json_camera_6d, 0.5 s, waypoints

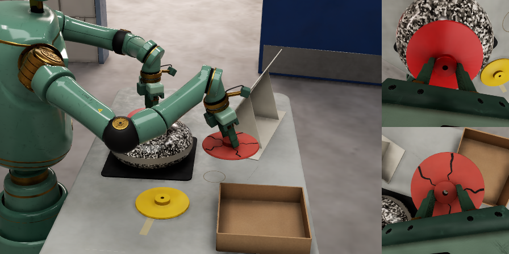R 114 34 1634, 31 76 57, 41 43 -80, 45. L -131 -46 1900, -1 89 45, 42 41 -81, 46. Base. Camera 990, 1 -89 -46
{"right": {"position": [0.114, 0.034, 1.634], "rotation": [0.856, -0.485, 0.177, 0.412, 0.433, -0.802], "gripper": 0.045}, "left": {"position": [-0.131, -0.046, 1.900], "rotation": [0.907, -0.179, 0.381, 0.421, 0.413, -0.808], "gripper": 0.046}, "base": [0.000, 0.000, 0.000]}

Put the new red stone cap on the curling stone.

{"right": {"position": [0.113, 0.034, 1.634], "rotation": [0.856, -0.486, 0.177, 0.412, 0.433, -0.802], "gripper": 0.035}, "left": {"position": [-0.131, -0.035, 1.906], "rotation": [0.907, -0.179, 0.381, 0.421, 0.412, -0.808], "gripper": 0.036}, "base": [0.000, 0.000, 0.000]}
